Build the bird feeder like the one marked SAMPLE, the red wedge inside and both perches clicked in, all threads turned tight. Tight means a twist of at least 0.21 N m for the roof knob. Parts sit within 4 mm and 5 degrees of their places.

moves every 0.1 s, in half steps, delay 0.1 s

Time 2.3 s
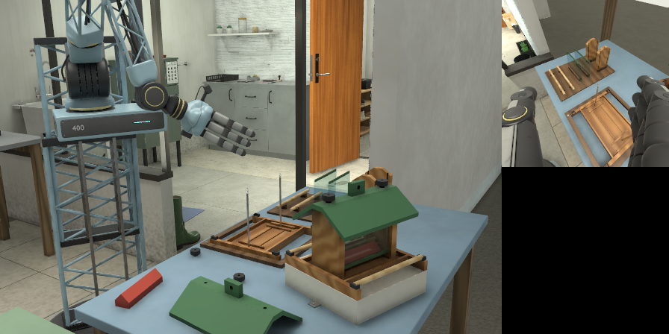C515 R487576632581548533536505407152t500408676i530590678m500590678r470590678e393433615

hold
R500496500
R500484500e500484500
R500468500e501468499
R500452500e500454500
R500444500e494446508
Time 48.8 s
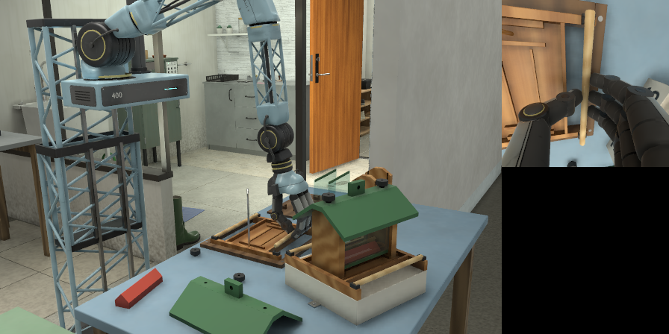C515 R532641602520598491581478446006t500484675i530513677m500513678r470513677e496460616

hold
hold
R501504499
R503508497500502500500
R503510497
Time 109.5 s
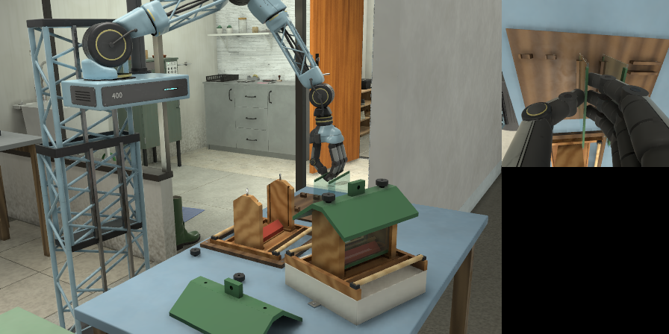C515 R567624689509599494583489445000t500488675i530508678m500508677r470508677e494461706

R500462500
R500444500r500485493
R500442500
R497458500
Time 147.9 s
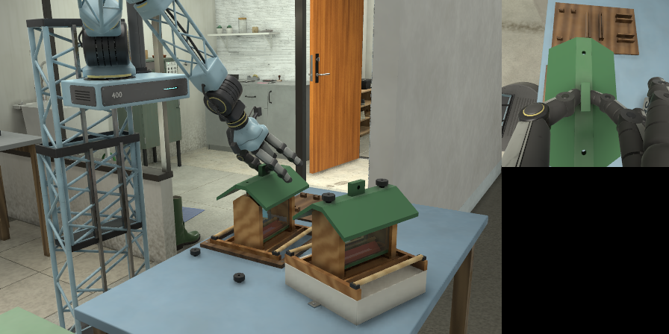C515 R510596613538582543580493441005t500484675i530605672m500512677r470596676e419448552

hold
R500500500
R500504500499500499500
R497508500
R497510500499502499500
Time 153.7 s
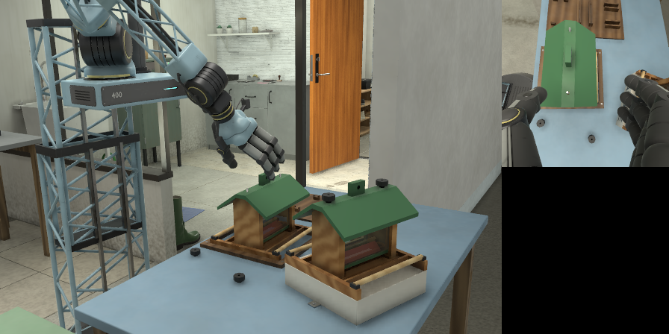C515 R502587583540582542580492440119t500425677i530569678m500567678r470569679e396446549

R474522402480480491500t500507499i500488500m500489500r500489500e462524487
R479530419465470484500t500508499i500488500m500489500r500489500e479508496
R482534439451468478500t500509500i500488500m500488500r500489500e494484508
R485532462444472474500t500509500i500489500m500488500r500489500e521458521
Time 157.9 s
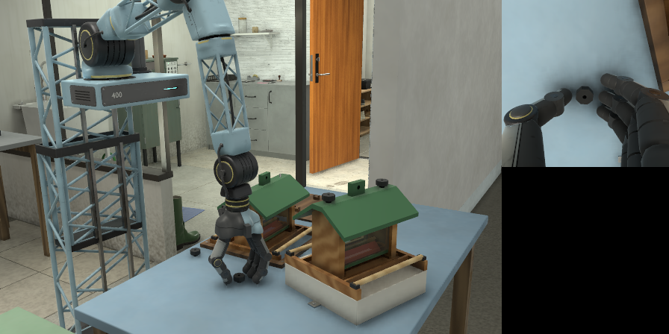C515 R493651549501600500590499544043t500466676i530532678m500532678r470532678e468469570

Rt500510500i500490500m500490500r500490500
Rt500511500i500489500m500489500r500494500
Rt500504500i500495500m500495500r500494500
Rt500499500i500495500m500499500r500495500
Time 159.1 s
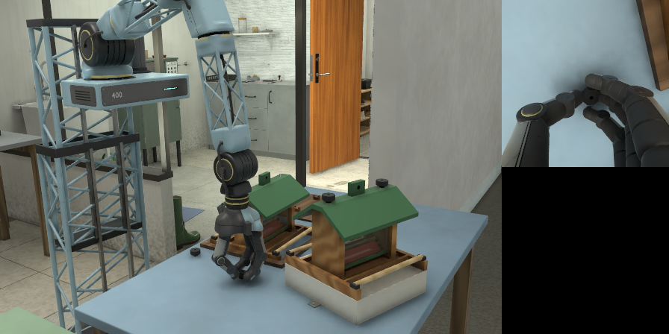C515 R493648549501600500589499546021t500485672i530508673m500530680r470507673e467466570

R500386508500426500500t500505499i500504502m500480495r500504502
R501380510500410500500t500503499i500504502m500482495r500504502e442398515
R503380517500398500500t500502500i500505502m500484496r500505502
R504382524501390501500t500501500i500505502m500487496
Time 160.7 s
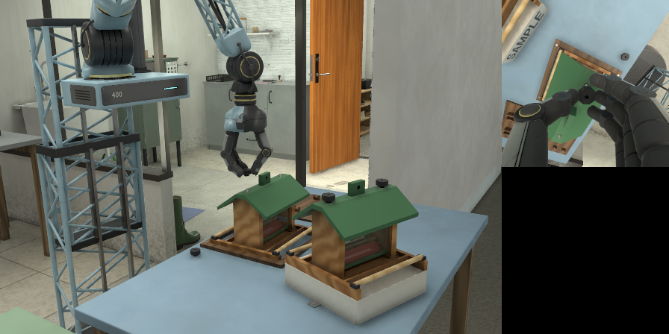C515 R499593596502600500401502516023t500478675i530514676m500524679r470514676e444423584

R499504501
hold
Rt500508498
Rt500507498i500501501m500487496r500501500
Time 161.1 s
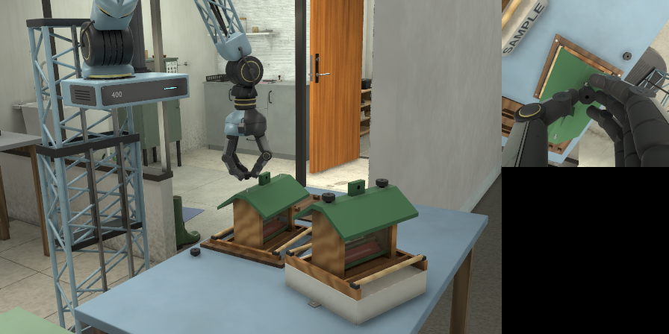C515 R499595597502600500401502515023t500478675i530514676m500524679r470513676e445423584

R501504499501500501500
R500508500t500506498m500489496e510506501
R500512500i500501500r500501500e513508504
R501512501t500505498e511508503
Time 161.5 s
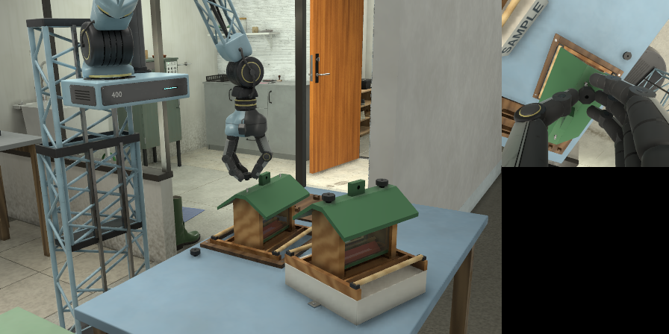C515 R499595597501600501401501515023t500478676i530515677m500524679r470514676e445424583

R501510501499500501500m500488496
R501510499t500506498
R501510499t500508498i500499500m500487496r500499500
R500512500t500510497
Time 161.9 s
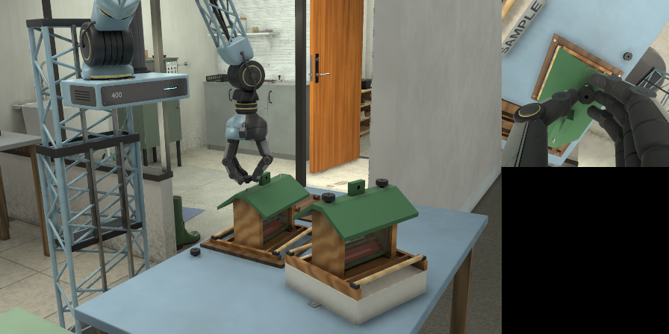C515 R499598597500600500401500515023t500477676i530515677m500524679r470515676e448426584

R499510499
R499512501501500501500t500509497i500499500m500486496
R499510501t500508498m500488496
R500512500t500507498
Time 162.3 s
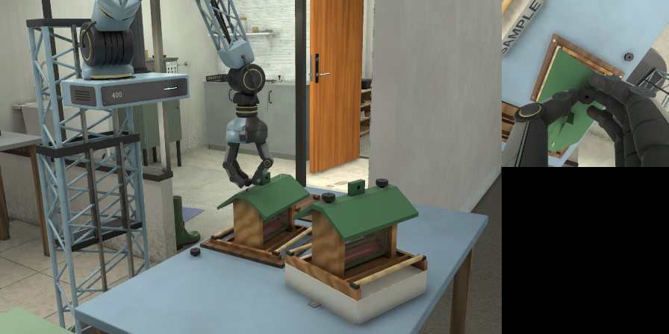C515 R499600597500600500401500515023t500478676i530514677m500524679r470514676e449427583

R500510500t500506498i500501500r500501500
R500512500t500505498m500489496
R500510500t500504499m500489497r500502501
R500510500i500501501m500490497
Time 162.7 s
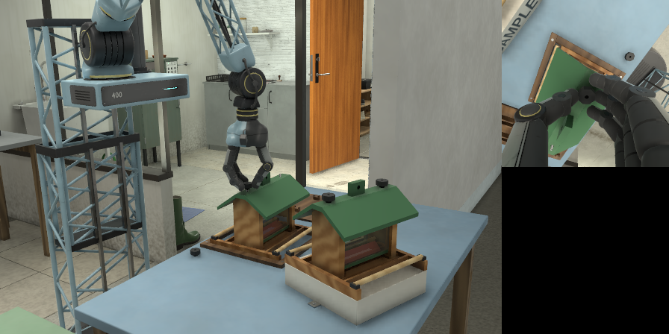C515 R499602597500600501401500515023t500478676i530514677m500524679r470514676e450429583

Rt500506498i500501500m500488496
Rm500489497
Rt500505498
hold
Rt500506498i500499500m500487496r500499499
R500506500499522499500t500508498r500498499
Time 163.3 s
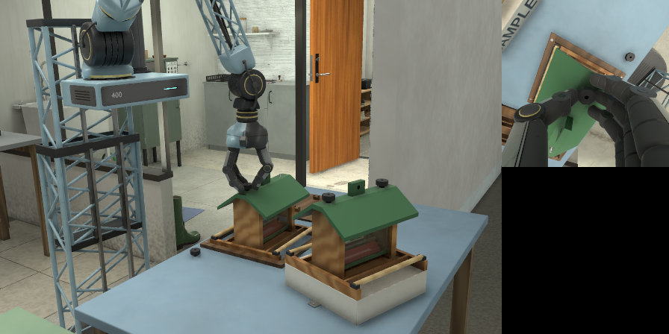C515 R499603597500600501401500515023t500478676i530516677m500524679r470515677e451429583

R500506500499564499500t500509497i500498499m500486496
R501506499499598499500
R501506499500616500500r500499500
R501506499500620500500t500509497i500499500
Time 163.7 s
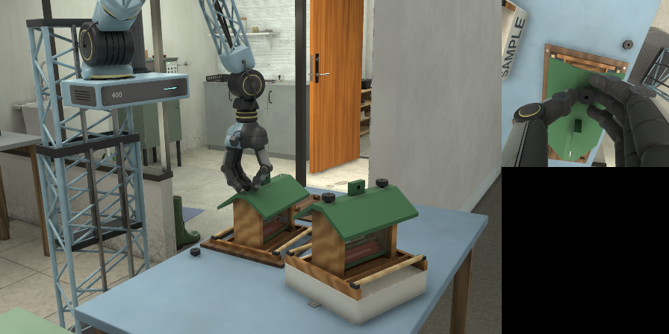C515 R499604597501600500413500549022t500478676i530514676m500523678r470514676e454427588

R501506499500622500500t500510497m500486496r500499500
R500504500500622500500
R500504500500624500500m500487496
R500506500500624500500
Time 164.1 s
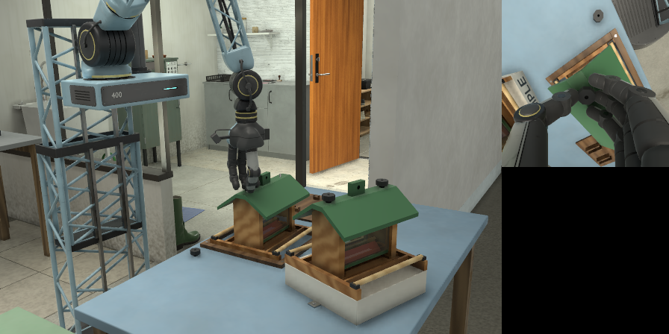C515 R499604596501600501478499597022t500478676i530513676m500523678r470513676e460425596

R500506500500622500500t500509497
R500504500500622500500
R500504500500622500500
R500506500500622500500
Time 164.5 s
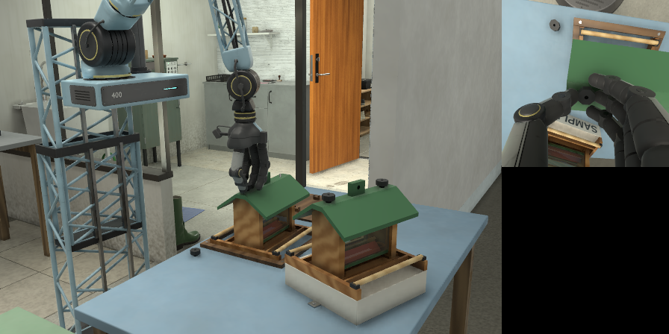C515 R498604596502600501566498575022t500478676i530513676m500523678r470513676e465423605

R500506500500622500500
R500504500500624500500e529502544
R500504500500624500500
R501504501499626501500
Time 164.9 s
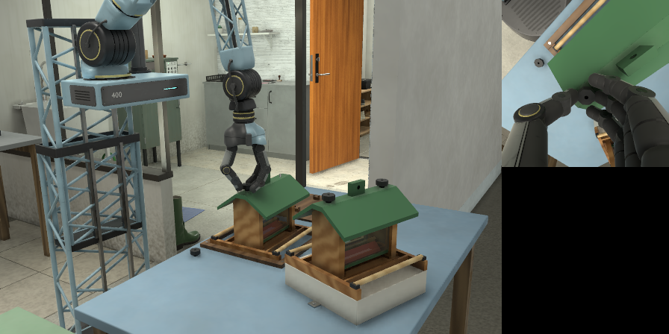C515 R498604596502600501599498512022t500478676i530513676m500523678r470513676e468423611

R500506500499624501500
R501506499500622500500
R501504499499622499500
R500504500500624500500
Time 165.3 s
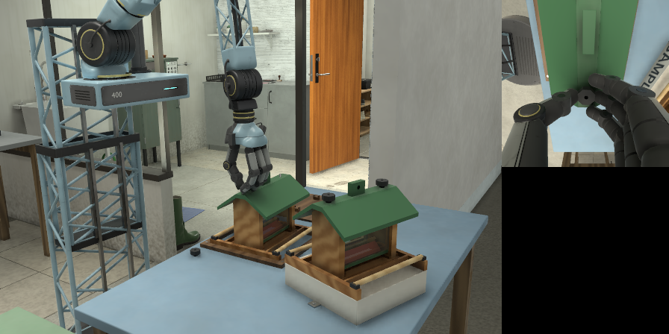C515 R497604597502600499575498434022t500477676i530513676m500523678r470513676e473423619

R501506501500624500500
R503506500500622500500
R503504500499622501500
R503504500499620501500t500511497m500487497
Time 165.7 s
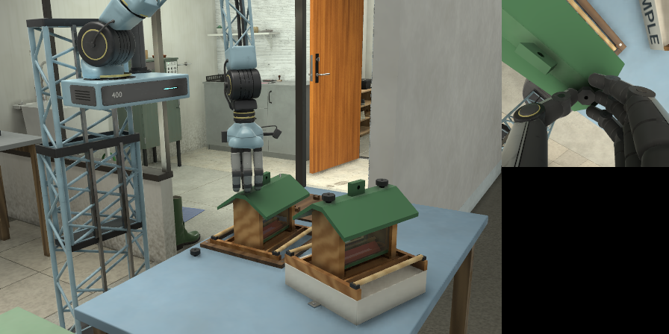C515 R497604597501600499490499401022t500477676i530513676m500523678r470513676e480425632

R501506499500616500500
R501506499499610499500
R500506497500606500500
R501506499499602501500t500509497m500488497e532530561
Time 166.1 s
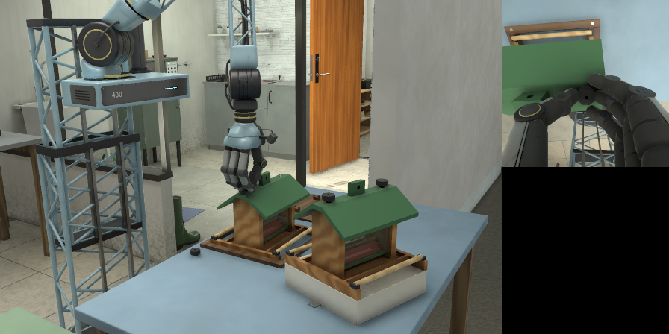C515 R498604597500600499429499430022t500478676i530513676m500523678r470513676e484428641

R501506499500602500500t500508497i500501500m500489497r500501500
R501504499500600500500t500508498e527530553
R500506497500598500500t500507498i500501501
R501506499500596500500m500487496
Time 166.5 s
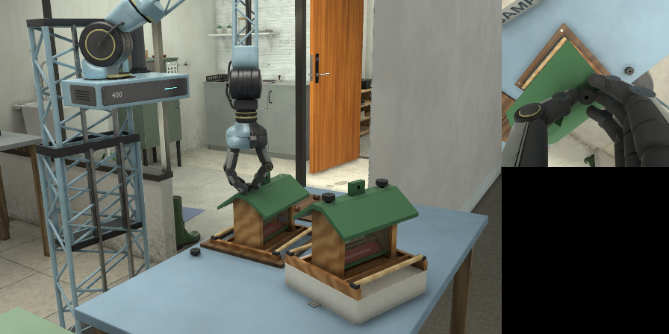C515 R498604597499600500400499501023t500478676i530514676m500523678r470514676e491434655

R501506499500596500500
R500506497500594500500m500489497e518528535
R501504499500594500500
R501506499500590500500
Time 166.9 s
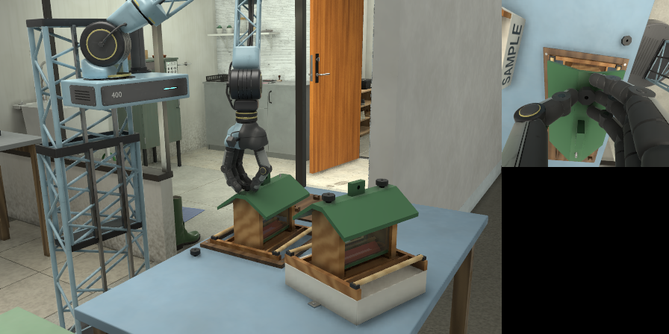C515 R498605597499600501421499561023t500478676i530514677m500524678r470514676e494439661

R500506500500562500500
R500504500500528500500
hold
hold
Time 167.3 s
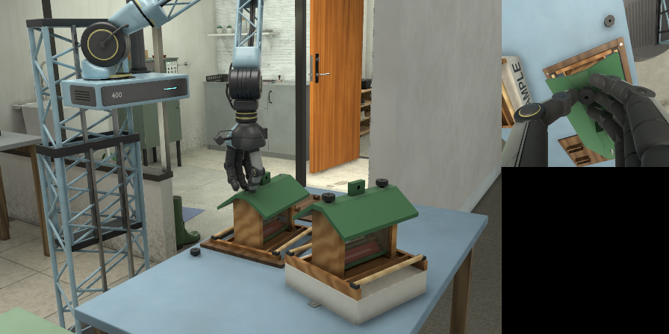C515 R498605597499600501447499585023t500478676i530514677m500524678r470514676e494440663

Rt500505499m500490498
R500504503t500502499m500496499
R499506504t500499500m500501500
R497504506i500501500r500501500
R497502503499500499500i500502500m500501500r500502500
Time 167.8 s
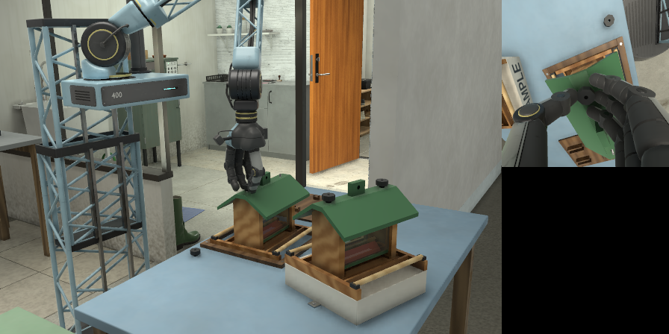C515 R497605597499600501447499585026t500476676i530514677m500524678r470514676e495440663

R497498500499494499500t500500499m500501500
R496498499499466499500t500498500i500504500m500503500r500503500e496492493
R497498497500434500500t500494500i500509501m500506500r500509501
R499498499500414500500t500491500i500512501m500507500r500512502
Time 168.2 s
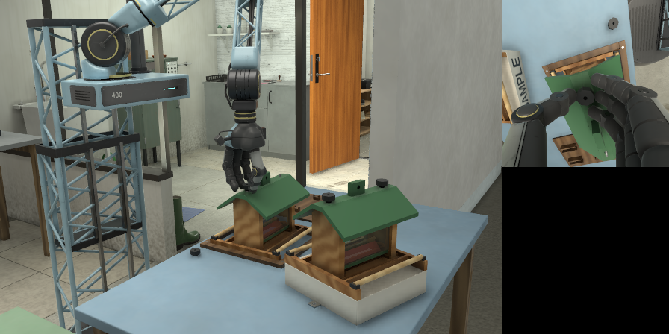C515 R497605597500600500435500576029t500474676i530517677m500526679r470516676e494439662

R500498500500408500500i500510501m500504500r500511502e487480470
R499500499500406500500t500497500m500501500r500507501
R500500500500406500500i500503500m500499500
R500500497500406500500t500501500r500502500
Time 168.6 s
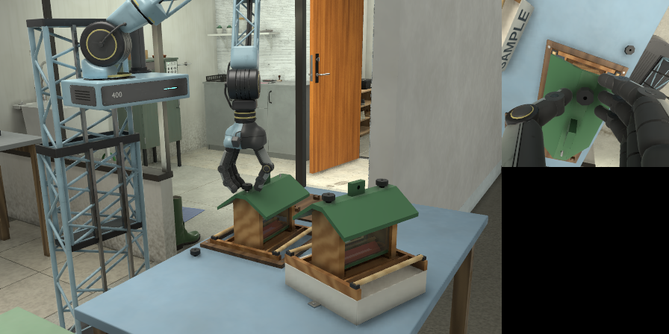C515 R497605597500600500403500522041t500467676i530528678m500531679r470528678e492436657

R499500499500406500500t500501500e483482463
R500500500500404500500
R500500500500402500500
R501498499500398500500
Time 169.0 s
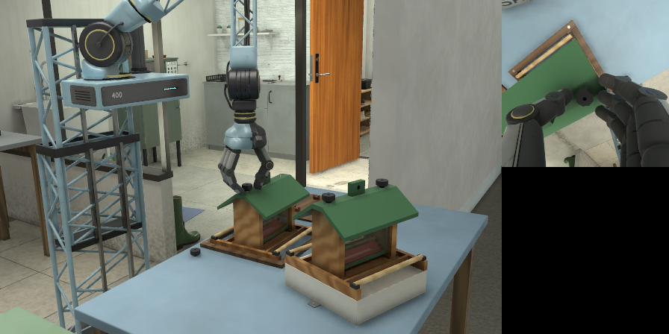C515 R497605597500600499414500450040t500467676i530529678m500530679r470529678e487430646

R501498499501396501500
R500500500501394501500
R501500501500390500500
R500500500501384499500
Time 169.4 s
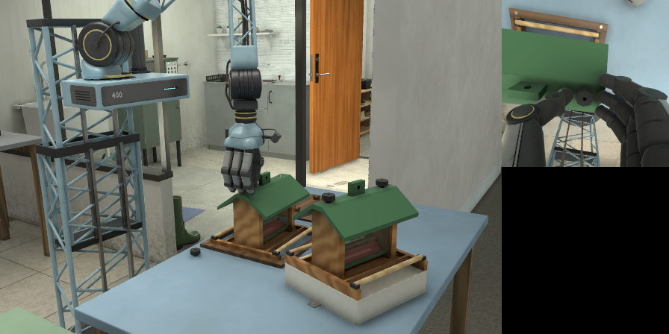C515 R498604596500600499461499408040t500467676i530529678m500530679r470530678e484428639

R499500499500380500500
R500500500501376501500
R501500501501374501500
R500500500500374500500
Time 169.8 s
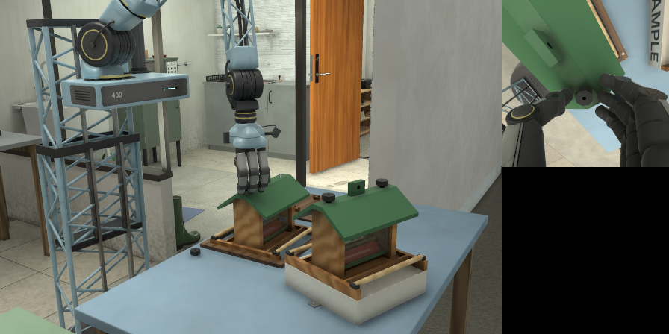C515 R498604597500600500553499415040t500467676i530529678m500530679r470530678e476424625

R499500499501374499500
R499500501501374501500
R501498501500374500500e483498469
R501500501500374500500
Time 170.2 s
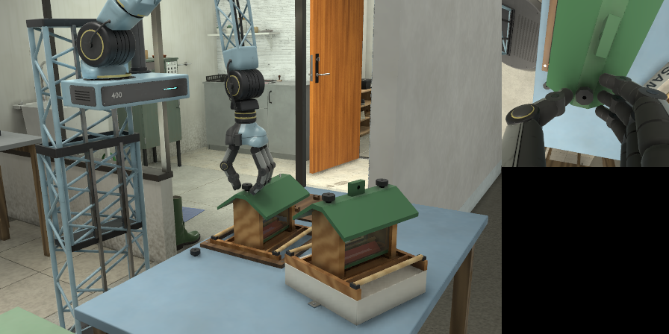C515 R498604597501600500599499488040t500467676i530529678m500530679r470530678e472423617

R499500501500374500500
R497500500500374500500
R499498501500374500500
R500498500500376500500
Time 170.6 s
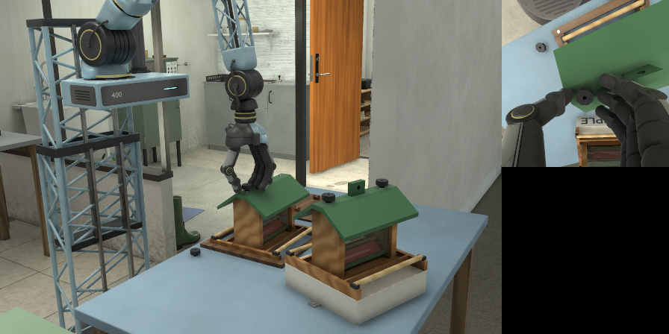C515 R498604597501600500580499560040t500467676i530529678m500530679r470530678e469423612

R500500500500376500500
R499502499500374500500
R497500500500374500500
R497500500500374500500e476506462
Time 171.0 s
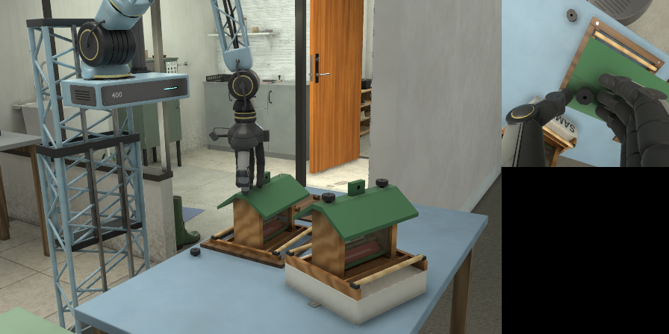C515 R498604597502600500504500600040t500467676i530529678m500530679r470529678e465423605

R499500499500374500500
R499500499500374500500
R499500499500378500500
R499500499500382500500
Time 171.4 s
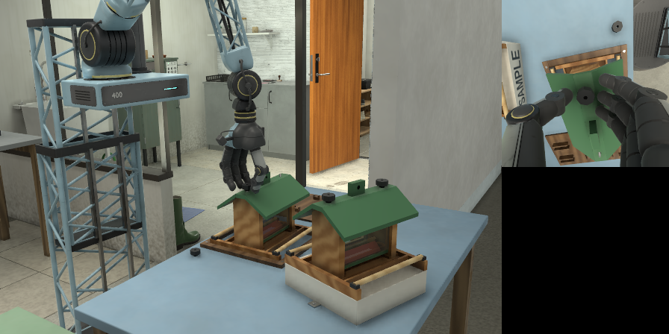C515 R498604597502600500425501567040t500467676i530529678m500530679r470529678e459425596

R500500500500412500500
R500500500500458500500
R499500501500490500500
R501500501
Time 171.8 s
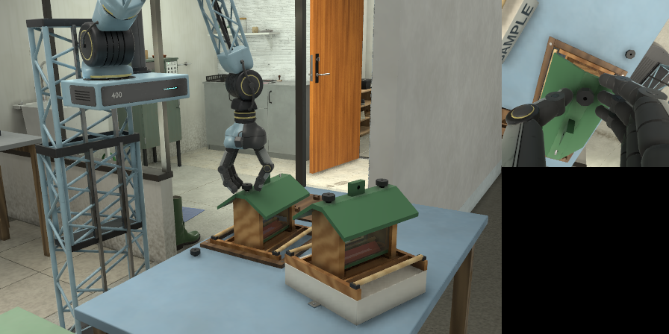C515 R498604597501600500403501523040t500467676i530529678m500530679r470529678e454427587

hold
hold
Rt500501500m500499500r500499500
R499498501t500504500i500496500m500495500r500496500
Rt500508500i500493500m500492500r500492500
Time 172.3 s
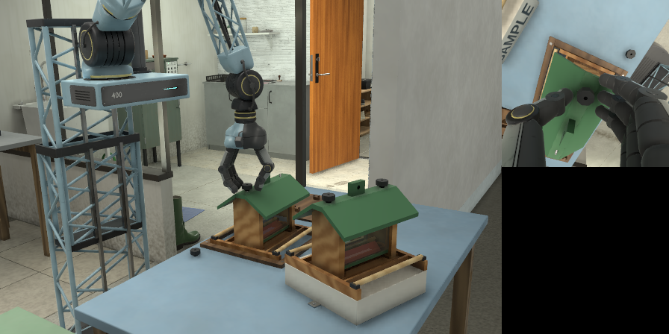C515 R498604597501600500403501523039t500468676i530529678m500530679r470529678e454427588

Rt500510500i500490500m500494500r500495500
Rt500506500i500495500m500494500r500494500
R500502500t500502500i500495500m500495500r500495500
R501502499t500511496i500496498m500493498r500494498
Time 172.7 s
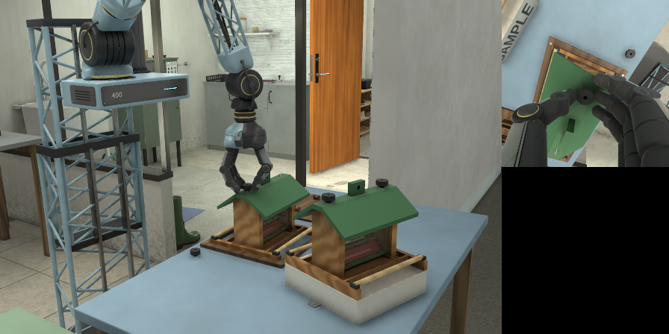C515 R498603597501600500403501523025t500475676i530521678m500524679r470523678e454427588

R503500500t500521491i500491496m500488495r500490496
R504500499500508500500t500525489i500490496m500486495r500490496
R501500499500544500500t500520492i500494498r500494498
R499500499500586500500t500517493i500497499m500482494r500497499
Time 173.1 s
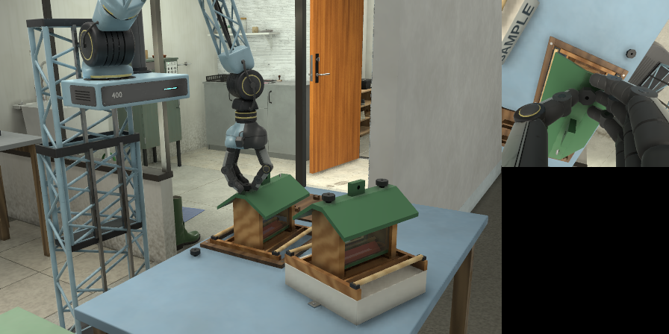C515 R499604597501600500403501524022t500480675i530513675m500525679r470513675e454427588

R497500500500612500500t500514494i500500501r500499500e534484554
R497498500500620500500t500513495m500483495r500500501
R497498500499622499500t500512496i500501501m500484496r500501501
R497500500499622499500t500511496i500501500m500486496r500502501
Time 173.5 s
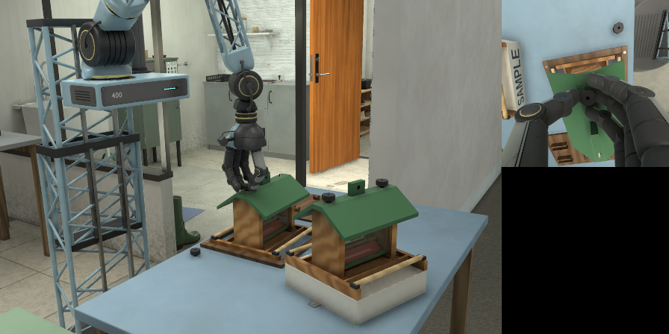C515 R499604596501600501440500580022t500480675i530511675m500525679r470511675e459425595

R497500500499622499500t500510497i500502501m500487497r500502501
R499500501500622500500t500508497i500503501m500488497r500503501
R499500501500622500500m500487497
R499500501500620500500t500507498
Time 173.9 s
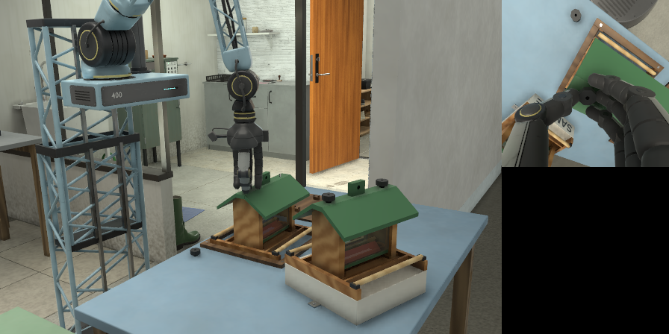C515 R498604596502600500520499598023t500479675i530513676m500525679r470513676e464423604

R500500503499620501500i500502500r500502500
R500500503499620501500
R500500503500620500500
R500500503500620500500m500489496
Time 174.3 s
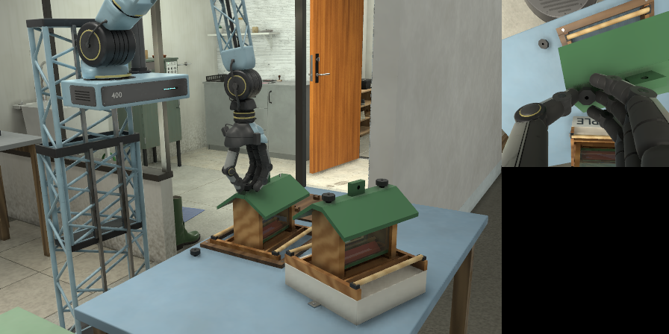C515 R498604597501600500586499550023t500478676i530515676m500524679r470515676e468423611

R501500501500620500500
R501500501500620500500e525502543
R501500501500620500500
R501500501500620500500t500510496i500499500r500499500
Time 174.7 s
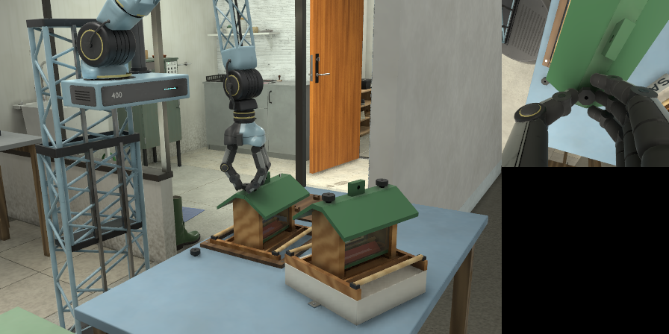C515 R497604597501600500591499459023t500478676i530516676m500524679r470515676e473423620

R503500503500620500500m500488496
R503500503500620500500
R503500500500620500500
R503500500500620500500
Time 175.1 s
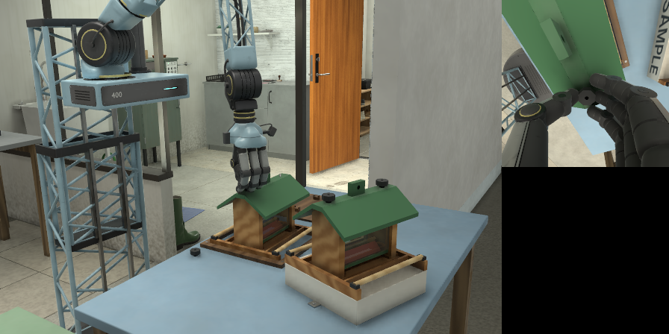C515 R497604597501600500540500408023t500478676i530515676m500524679r470515676e477424626

R503500500500616500500
R504500499499612501500
R503500497499608501500
R501500499500606500500e531524562
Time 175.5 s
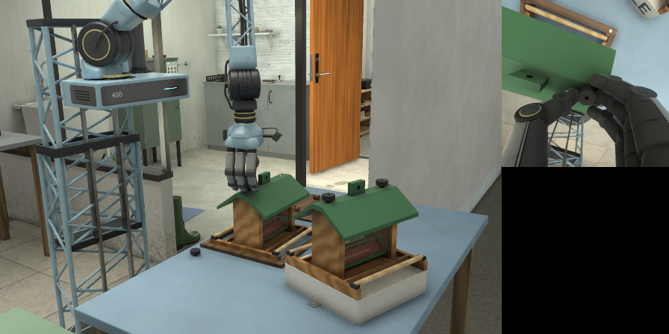C515 R498604597500600500452500412023t500479676i530515676m500524679r470514676e484428640

R501500499500604500500
R501500499500600500500t500510497i500499500m500486496r500499500
R500500497500598500500
R499500499500596500500
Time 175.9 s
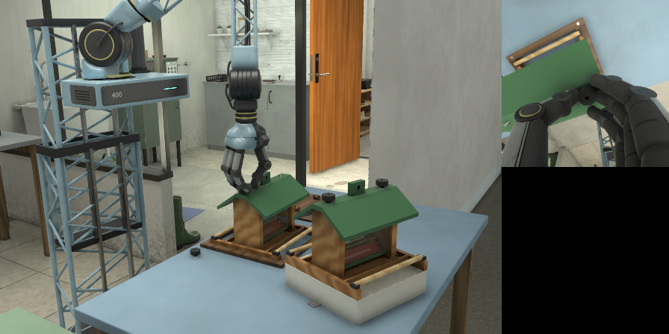C515 R498605597500600500410500457023t500479675i530515676m500525679r470514676e488432649

R499500499500594500500t500509497m500487496e518522541
R499500499500592500500t500507497i500501500m500488496r500501500
R499500499500592500500i500501501m500489497
R499500499500592500500t500506498i500502501r500502501e514522534
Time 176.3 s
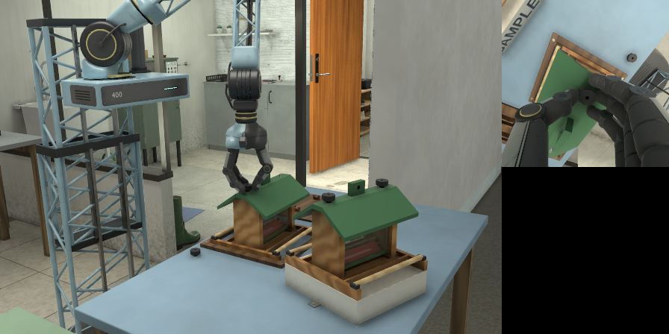C515 R498605597500600500402500522023t500479676i530514676m500525679r470514676e492436656

R499500499500592500500m500488497
R499500499499592501500t500507498i500500499m500487496
R499500499500586500500
R499500499500554500500e507512518
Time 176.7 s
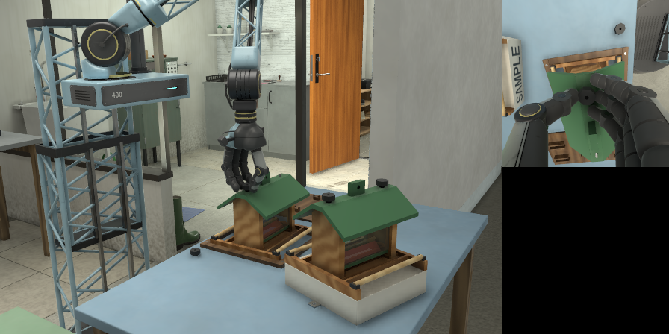C515 R497605596500600500435500576023t500478676i530516677m500524679r470515677e494440662

hold
hold
hold
hold
